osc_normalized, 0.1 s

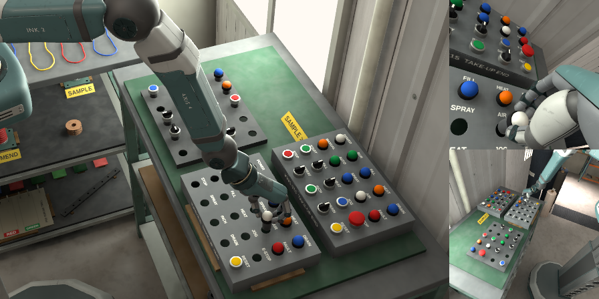R 514 -401 113, 0 0 -100, 73 -68 0, 21, tips 15 29 124, 21 65 125, 3 65 125. Camera -113 -1072 1276, 41 56 -72, 82 -58 2

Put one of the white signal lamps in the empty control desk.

[0.000, 0.000, 0.000, 0.000, 0.000, 0.000, 0.87, 0.000, 0.000, 0.000, 0.000, 0.000, 0.000, 0.000, 0.000, 0.000]
